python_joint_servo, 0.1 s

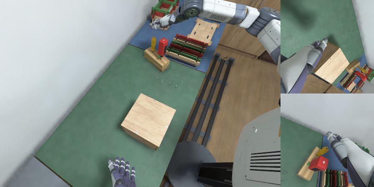R joints 56 70 -48 100 57 -73 44, 582 -437 266, 0 3 -100, 95 -30 -1, 29, tips 55 104 74, 27 143 97, 4 153 102, -17 145 98, -40 124 84. L joints 28 79 -36 132 92 -44 130, 438 169 283, 19 -97 -15, -36 -21 91, 30, tips 55 -104 75, 27 -144 97, 4 -154 102, -18 -145 97, -40 -123 85. Torso joints 799. Base. Camera 376 175 773, 26 -40 -88, -87 -49 -3
right.servo_j([0.984, 1.228, -0.836, 1.752, 0.999, -1.282, 0.770])
right.gripper.move(0.029)
right.move_thumb(0.055, 0.104, 0.074)
right.move_index(0.027, 0.143, 0.097)
right.move_middle(0.004, 0.153, 0.102)
right.move_ring(-0.017, 0.145, 0.098)
right.move_little(-0.040, 0.124, 0.084)
left.servo_j([0.495, 1.386, -0.630, 2.300, 1.611, -0.775, 2.261])
left.gripper.move(0.030)
left.move_thumb(0.055, -0.104, 0.075)
left.move_index(0.027, -0.144, 0.097)
left.move_middle(0.004, -0.154, 0.102)
left.move_ring(-0.018, -0.145, 0.097)
left.move_little(-0.040, -0.123, 0.085)
torso.move(0.799)
base.move(0.000, 0.000, 0.000)

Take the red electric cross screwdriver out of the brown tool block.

right.servo_j([0.989, 1.226, -0.839, 1.728, 0.986, -1.283, 0.733])
right.move_thumb(0.056, 0.104, 0.074)
right.move_ring(-0.018, 0.144, 0.098)
right.move_little(-0.040, 0.125, 0.083)
left.servo_j([0.494, 1.387, -0.630, 2.300, 1.612, -0.774, 2.260])
left.move_thumb(0.056, -0.104, 0.075)
left.move_middle(0.004, -0.153, 0.102)
left.move_ring(-0.018, -0.145, 0.098)
left.move_little(-0.040, -0.124, 0.084)
